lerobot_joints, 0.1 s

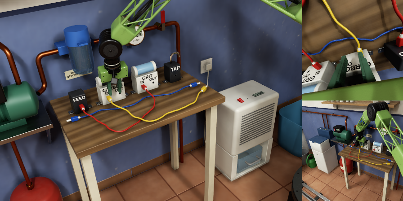R joints -4 54 79 -17 42 72, 1040 16 785, 12 -19 -98, 84 55 0, 31. Torso joints 547. Base. Camera 655 1082 1407, 18 -84 -51, -98 -17 -8
{"j1.pos": -3.6, "j2.pos": 53.6, "j3.pos": 79.1, "j4.pos": -16.7, "j5.pos": 42.1, "j6.pos": 72.3, "grip.pos": 30, "t1.pos": 547.0, "forward.pos": 0.0, "left.pos": 0.0, "turn_left.pos": 0.0}

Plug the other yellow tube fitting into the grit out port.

{"j1.pos": -3.2, "j2.pos": 49.8, "j3.pos": 86.2, "j4.pos": -18.1, "j5.pos": 40.6, "j6.pos": 81.2, "grip.pos": 30, "t1.pos": 546.8, "forward.pos": -0.1, "left.pos": -0.1, "turn_left.pos": 0.0}
